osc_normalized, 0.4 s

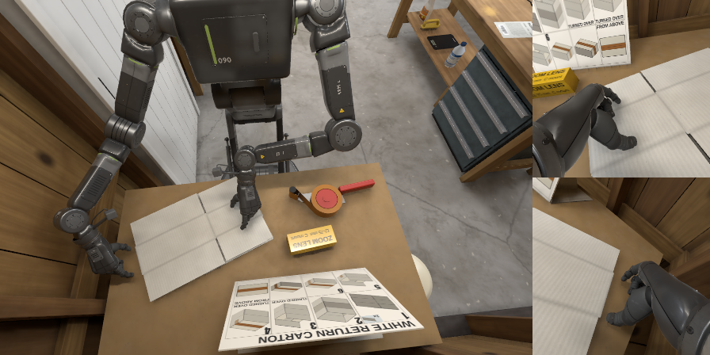R 520 -421 32, -5 17 -98, 95 30 1, 49, tips 15 3 125, 15 91 125, 6 44 74, -10 40 66, -22 39 59. L 386 -63 24, 17 -41 -90, -92 -39 0, 51, tips 16 -1 124, 15 -91 125, 6 -44 74, -10 -40 66, -22 -39 60. Base. Camera 677 61 874, -46 -2 -89, 5 100 -4

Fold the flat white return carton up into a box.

[0.015, -0.005, -0.002, 0.000, 0.000, 0.000, -0.02, 0.000, 0.000, 0.000, 0.000, 0.000, 0.000, 0.000, 0.000, 0.000, 0.000, 0.000, 0.000, 0.000, 0.000, 0.000, -0.003, -0.003, -0.001, 0.000, 0.000, 0.000, 0.25, -0.007, -0.015, 0.003, 0.000, 0.000, 0.000, 0.000, 0.000, 0.000, 0.000, 0.000, 0.000, 0.000, 0.000, 0.000, 0.000, 0.000, 0.000]
